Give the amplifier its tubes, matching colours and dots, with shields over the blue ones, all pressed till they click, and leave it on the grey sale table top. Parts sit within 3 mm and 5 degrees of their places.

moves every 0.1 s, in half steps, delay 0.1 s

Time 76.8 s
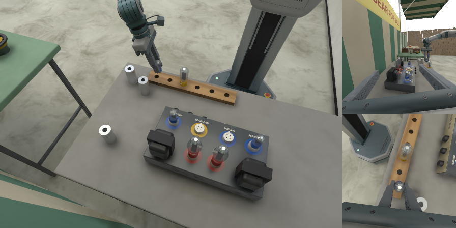C558 R487656405528596496484500401028e458570492 L625613296401507513513489599128e711641363

R556488441498402501500
R555486442498400501500
R555488442498398501500
R553488442500398500500
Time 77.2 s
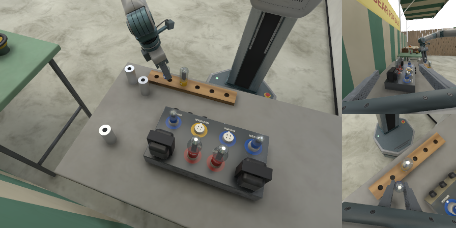C558 R497654394526596513544500410028e461568469 L625613296401507513513489599128e711641363

R552488440500400500500
R550488439498400501500e553490376
R550488439498400501500
R549488437498398501500
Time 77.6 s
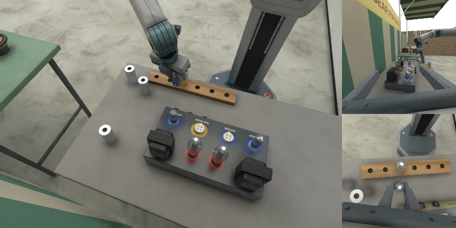C558 R506652383514596525588500453028e468568447 L625613296401507513513489599128e711641363

R547488435498398501500
R547488435500398500500
R548488433500398500500
R548488431500400500500
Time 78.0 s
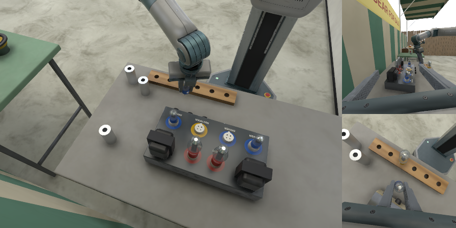C558 R514650371496596528599500514028e479566429 L625613296401507513513489599128e711641363

R548488431498400501500e565490428
R548488431498400501500e562490438
R549488429498398501500e559488444
R551488428500398500500e555492452
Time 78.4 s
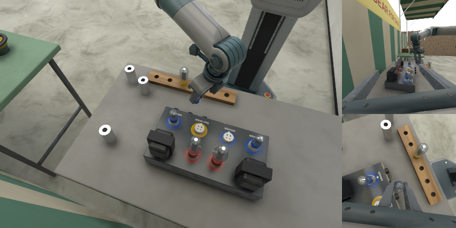C558 R523648358480596521572500569028e490564416 L626613296401507513513489599128e711641363

R551488428500398500500e552492457
R553488428500398500500e548496462
R553488428500398500500e540496471
R554488425499398498500e536496474
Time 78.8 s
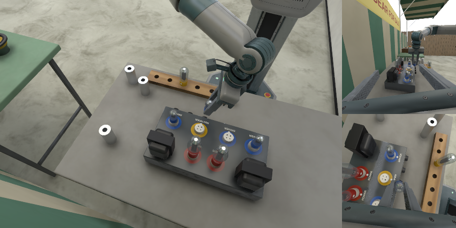C558 R533647345472596505517500599028e500562408 L626613296401507513513489599128e711641363

R557488427499400498500
R557488427500400500500
R556488431498404501500
R547490444498418501500
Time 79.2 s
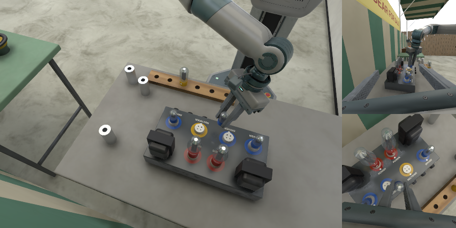C558 R543645331474596488457499590028e506562404 L626613296401507513513489599128e711641363

R536492457498438499500
R520494476500464500500
R508496492500484500500
hold
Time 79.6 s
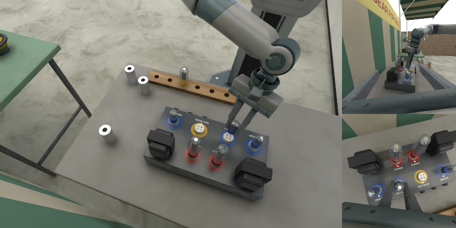C558 R549644324480596480428500570028e508562402 L626613296401507513513489599128e711641363

hold
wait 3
R497498503
hold
hold
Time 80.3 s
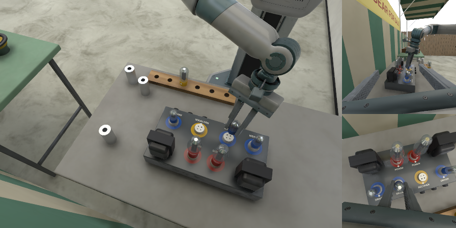C558 R549644324480596480428500569028e508562402 L626613296401507513513489599128e711641363

hold
R499498504
hold
R499500504
R499518502
R499536502
R499542502
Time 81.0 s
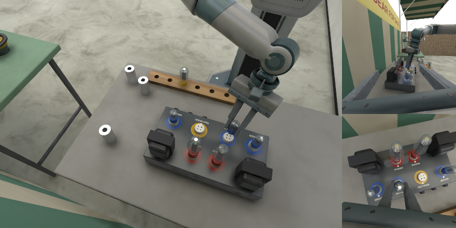C558 R548645324480596480428500569028e508563402 L626613296401507513513489599128e711641363

R499534502
R501522502
R501518504
hold
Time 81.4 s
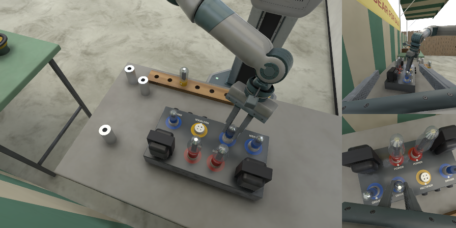C558 R548652324480596480428500569028e508567401 L626613296401507513513489599128e711641363

R499504504499500498500
hold
hold
hold
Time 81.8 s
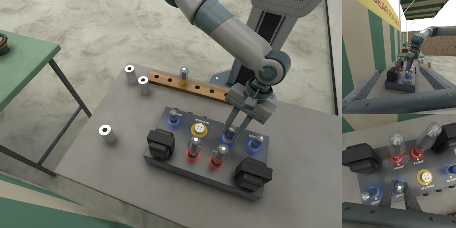C558 R548653324480596479428500569028e508568401 L626613296401507513513489599128e711641363

R499510504
R499522504
R499532504
R499532504
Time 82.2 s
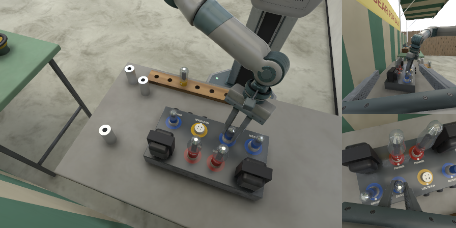C558 R548655324480596479428500569028e508569401 L626613296401507513513489599128e711641363

R499532504
hold
R499526504
R499520504
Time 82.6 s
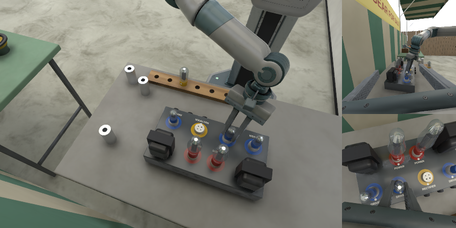C558 R548655324480596478428500569028e509569401 L626613296401507513513489599128e711641363

R499512504
R499504504
hold
hold
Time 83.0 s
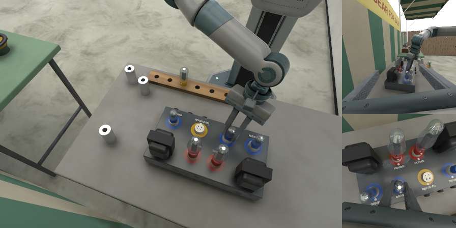C558 R548655324480596479428500569028e508569401 L625614296401507513513489599128e711641363

hold
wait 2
R499498504
R499496504
hold
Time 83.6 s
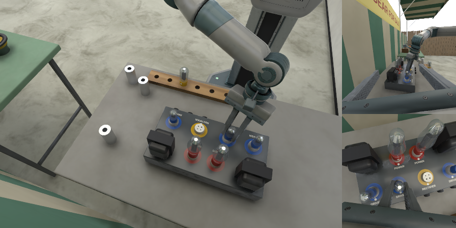C558 R548655324480596479428500569028e508569401 L626613296401507513513489599128e711641363

hold
R499498504
R499500504
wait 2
R499502504502500499515
hold
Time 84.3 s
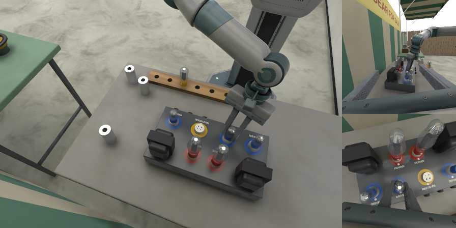C558 R548655324480596479428500569028e508569401 L626613296401507513513489599128e711641363

hold
hold
R501484502
R501462502
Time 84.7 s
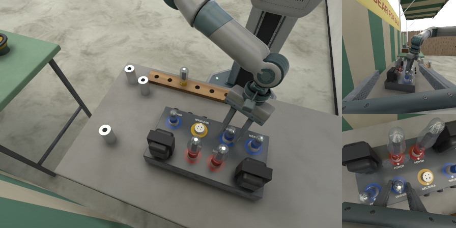C558 R548655324480596480428500569043e508569401 L625613296401507513513489599128e711641363

R499432504
R498408507500504500500
R487408522499520498500
R475430546501546498500
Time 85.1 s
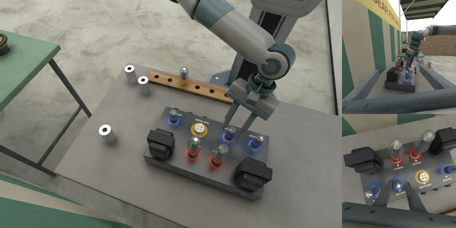C558 R548646324480596480428500570043e508563402 L626613296401507513513489599128e711641363

R464462572503570495508e479468520
R455488587505586495500
R451502594503594495500
R453508596502596493500
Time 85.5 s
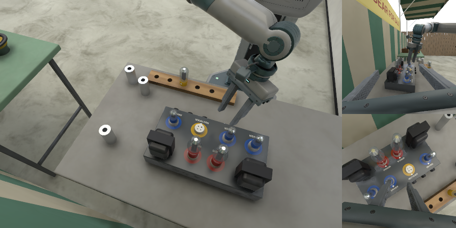C558 R543637334477597488458501591051e504556406 L626613296401507513513489599128e711641363

R453510596500596494500
R455510595500596494500
R455510595500596494500
R457510595500598494500
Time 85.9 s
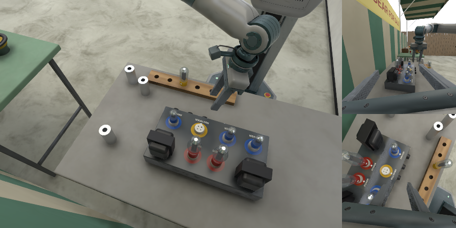C558 R535639351478598502516501599051e495557413 L626613296401507513513489599128e711641363

R457510593498598494500e440506562
R459508592496596495500e438502571
R459508592495596495500e437500579
R458508590495596495500
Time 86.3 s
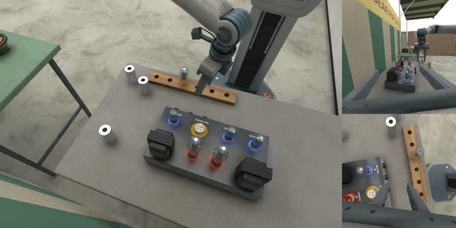C558 R527641367486598512569501573051e484558424 L626613296401507513513489599128e711641363

R458510588495598497500
R458510588495598497500
R459510586495594497500
R460508581496590499500
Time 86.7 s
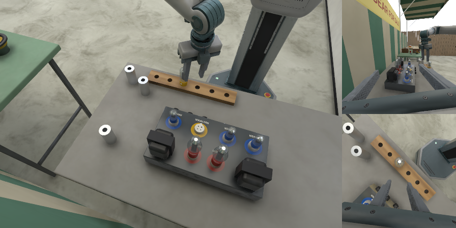C558 R520643382496599513598501521051e472559441 L626613296401507513513489599128e711641363

R465506570496576501500
R475504552496558501500e476500565
R484502533498536501500
R492500517500518500500
